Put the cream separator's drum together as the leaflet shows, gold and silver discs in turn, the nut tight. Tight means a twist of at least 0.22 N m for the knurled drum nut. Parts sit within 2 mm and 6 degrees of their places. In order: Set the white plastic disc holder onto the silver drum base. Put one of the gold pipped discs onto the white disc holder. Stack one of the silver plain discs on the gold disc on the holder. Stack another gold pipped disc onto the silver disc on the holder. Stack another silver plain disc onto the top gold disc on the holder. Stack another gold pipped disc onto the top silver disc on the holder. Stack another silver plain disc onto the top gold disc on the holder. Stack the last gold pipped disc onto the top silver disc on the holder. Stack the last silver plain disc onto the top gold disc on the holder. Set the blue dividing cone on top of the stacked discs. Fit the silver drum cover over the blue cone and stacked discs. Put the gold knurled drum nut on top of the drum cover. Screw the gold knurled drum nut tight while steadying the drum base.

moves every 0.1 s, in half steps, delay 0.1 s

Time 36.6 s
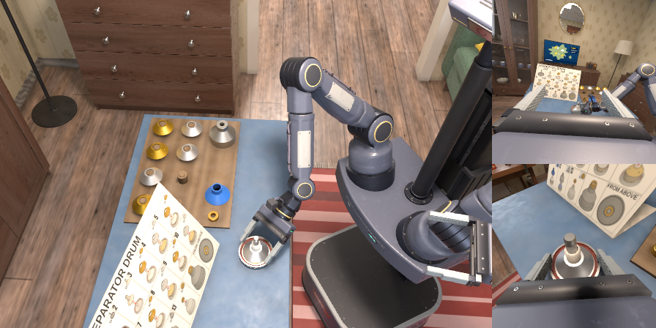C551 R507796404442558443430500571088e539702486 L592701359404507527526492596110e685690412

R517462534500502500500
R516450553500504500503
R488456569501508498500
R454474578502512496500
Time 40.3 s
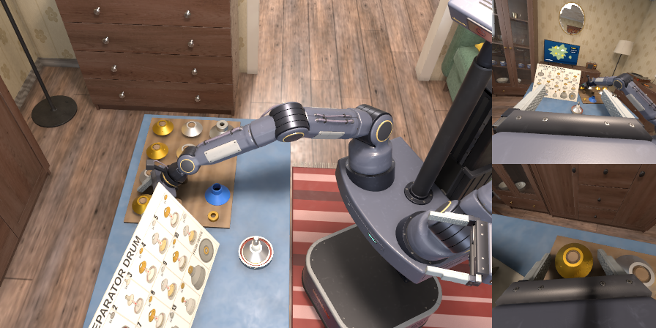C551 R419798446429567480474500596091e531724462 L592701359404507527526492596110e685690413

hold
R502502501500500500473
hold
hold
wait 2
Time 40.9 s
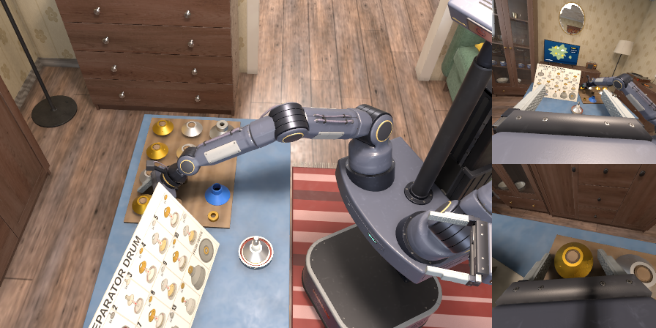C551 R419798445429567480474500596075e531724462 L592701359404507527526492596110e685690413

hold
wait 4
R502488501
R504470502
R509442500
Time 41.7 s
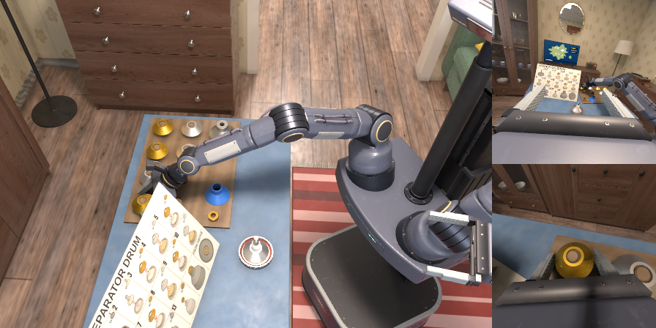C551 R419795445429567480473500596075e532722462 L592701359404507527526492596110e685690413

R519422497500498500500
R539410491500494500500
R560416488500492500500
R583434482500488500500
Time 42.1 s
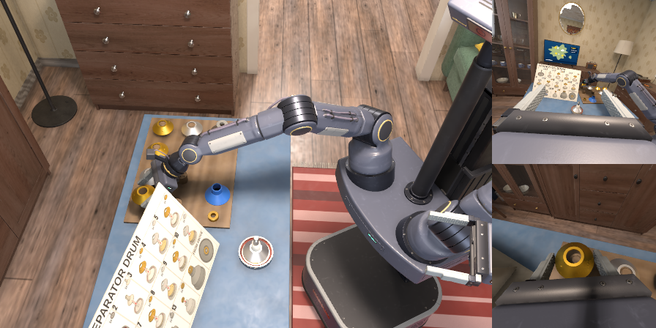C551 R425780444429567478471500596075e540710462 L592701359404507527526492596110e685690413

R598454478500484500500
R606472473500484500500
R609484472501484498500
R613492468501482498500
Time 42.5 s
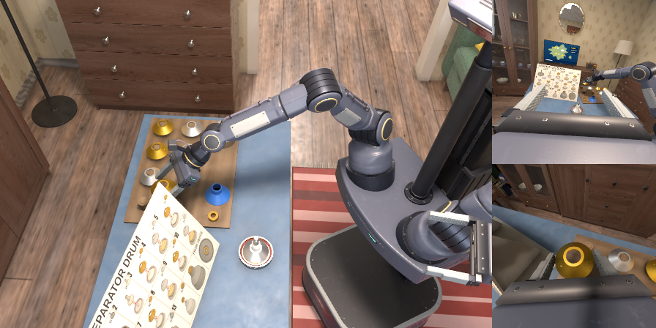C551 R445770439431567471461500592075e555694469 L592701359404507527526492596110e685690412

R612494465501482498500
R608500459500482500500
R606504454500482500500
R604508450500482500500
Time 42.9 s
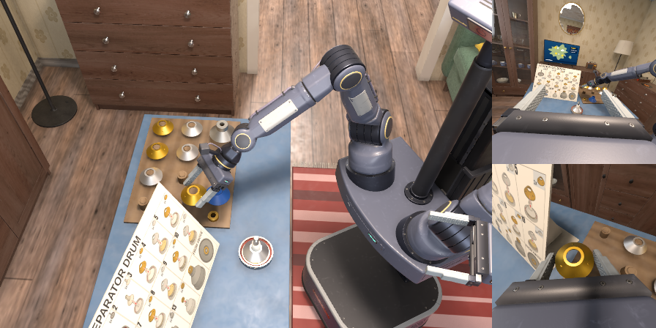C551 R468769431436567463450500587075e566685477 L592701359404507527526492596110e685690412

R603510448501482498500
R601516442500482500500
R595518440500484500500
R592520443498484499500
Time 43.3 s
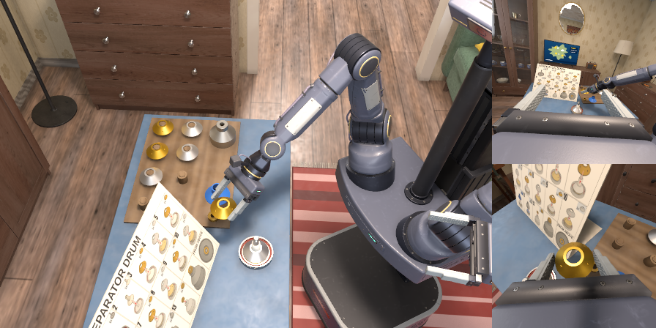C551 R492771418441567455438499579075e574682480 L592701359404507527526492596110e685690412

R589520444498484499500
R573518456500488500500
R555514466500490500500
R534510478
